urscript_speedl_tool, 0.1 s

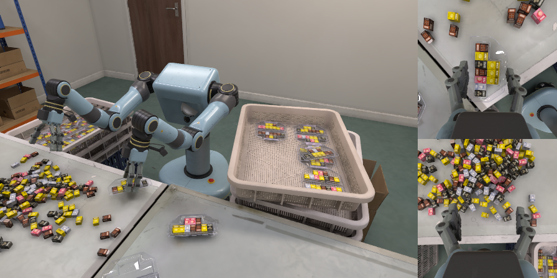R -625 567 863, -24 81 -53, -91 0 41, 104. L -282 628 729, -32 92 -24, -43 8 90, 75. Camera 674, 0 53 85, 100 1 0

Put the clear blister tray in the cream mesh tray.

speedl(in_tool([0.000, 0.000, 0.000, 0.00, 0.00, 0.00]), a=5) # right
rq_move(0) # right
speedl(in_tool([-0.004, -0.006, -0.007, 0.08, -0.03, -0.24]), a=5) # left
rq_move(85) # left
